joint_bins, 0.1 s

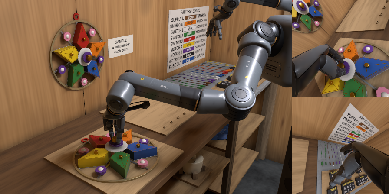R joints 97 38 -68 80 -112 82 -117, 604 53 343, 0 0 -100, 100 0 0, 96, tips 17 -13 122, 29 106 123, 6 107 125, -18 107 121. L joints -43 37 64 90 83 -77 -54, 103 726 86, -2 2 -100, -100 -9 2, 18, tips 18 -29 123, 25 -62 125, 6 -64 124, -14 -43 56. Torso joints 675. Base. Camera -774 895 586, 89 -28 -36, -30 -95 0

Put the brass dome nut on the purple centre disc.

128 128 128 128 128 128 128 255 128 128 128 128 128 128 128 128 128 128 128 128 135 146 122 102 138 105 88 8 128 128 128 128 128 128 128 128 128 128 128 128 128 128 128 128
